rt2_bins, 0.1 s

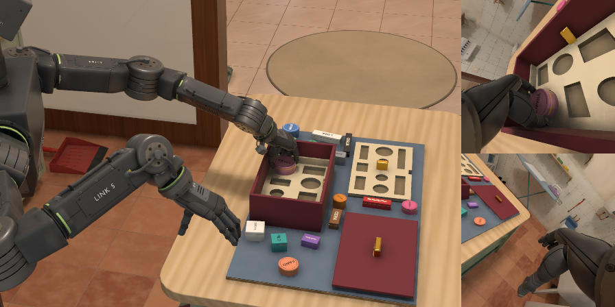R 462 -401 293, 0 0 -100, 97 -25 0, 81, tips 13 -10 103, 18 89 104, 3 90 105, -11 90 102, -24 88 86. L 715 155 53, -3 21 -98, -99 -15 0, 31, tips 13 -15 105, 12 -79 106, 5 -38 53, -9 -35 47, -18 -35 43. Base. Camera 364 -1503 1180, 11 83 -54, 99 -14 -2

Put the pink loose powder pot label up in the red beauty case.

0 128 128 128 128 128 128 0 128 128 128 128 128 128 128 128 128 128 128 128 128 128 128 128 128 128 128 128 128 206 128 128 128 128 128 128 128 128 128 128 128 128 128 128 128 128 128 128
